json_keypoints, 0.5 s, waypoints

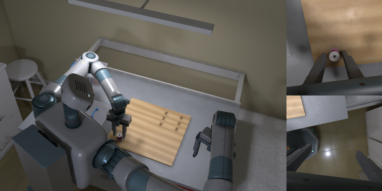R 334 -503 362, 0 0 -100, 0 -100 0, 128. L 379 53 47, 0 0 -100, 34 -94 0, 46. Base. Camera -430 -724 1431, 57 44 -69, 64 -77 4
{"right": {"points": [334.2, -503.1, 482.2, 333.9, -428.9, 362.3, 333.9, -576.9, 362.0]}, "left": {"points": [378.9, 53.2, 167.3, 390.4, 21.7, 47.5, 368.2, 83.9, 47.2]}, "base": [0.0, 0.0, 0.000]}

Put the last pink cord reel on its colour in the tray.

{"right": {"points": [334.0, -503.3, 482.1, 333.8, -429.2, 362.1, 333.8, -577.2, 362.0]}, "left": {"points": [379.0, 52.9, 162.1, 389.9, 23.2, 42.1, 368.0, 82.4, 42.1]}, "base": [-0.1, -0.1, 0.000]}
